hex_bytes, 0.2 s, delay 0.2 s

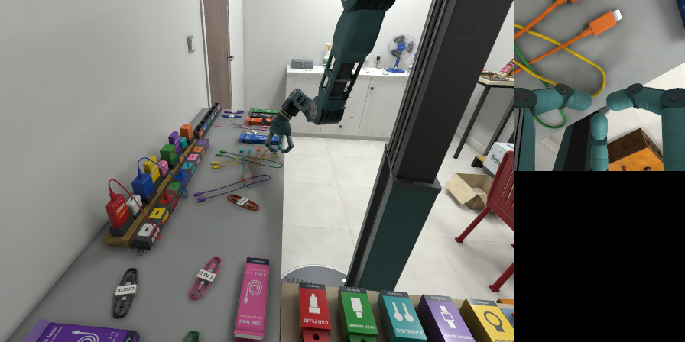R 108 555 1063, 0 100 0, 94 0 33, 19, tips 0 -18 136, 15 9 136, -16 9 137. Base. Camera 580, 1 53 85, 100 -1 0

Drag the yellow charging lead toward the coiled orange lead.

809817866800800800DEF800800800800800800800800800800800800
